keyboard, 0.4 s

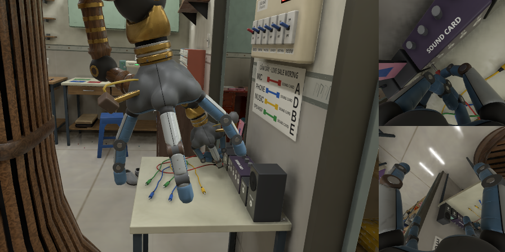R -8 200 488, 25 97 3, -10 0 100, 195, tips 0 -110 179, 109 0 179, 0 109 179, -109 0 179. L 132 426 1020, 44 90 5, 11 0 -99, 6, tips 0 8 167, -26 0 110, -1 -18 164, 15 0 140. Base. Camera 1248, 1 26 96, 100 -4 0

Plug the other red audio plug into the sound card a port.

L> d4 x6
